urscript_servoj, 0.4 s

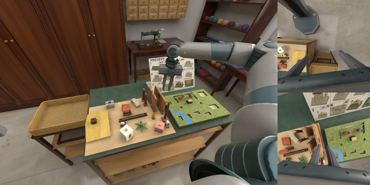R joints 107 68 -110 104 -85 84 69, 551 -459 984, 0 0 -100, -56 -83 0, 26. L joints 114 61 -90 122 -68 101 -116, 462 317 1150, 0 0 -100, 0 100 0, 128. Torso joints 719. Base. Head -27 41. Camera 130 -38 1451, 67 -34 -66, -45 -89 0
servoj([1.8609, 1.1850, -1.9229, 1.8212, -1.4867, 1.4657, 1.2062]) # right
rq_move(204) # right
servoj([1.9931, 1.0619, -1.5665, 2.1359, -1.1928, 1.7706, -2.0273]) # left
rq_move(0) # left
set_torso([0.719])
set_base([0.000, 0.000, 0.0000])
set_head([-0.4708, 0.7243])

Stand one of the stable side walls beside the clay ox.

servoj([1.8282, 1.0749, -1.9280, 1.8729, -1.4917, 1.4132, 1.0425]) # right
servoj([1.9926, 1.0624, -1.5666, 2.1369, -1.1932, 1.7696, -2.0270]) # left
set_base([0.000, 0.000, 0.0004])
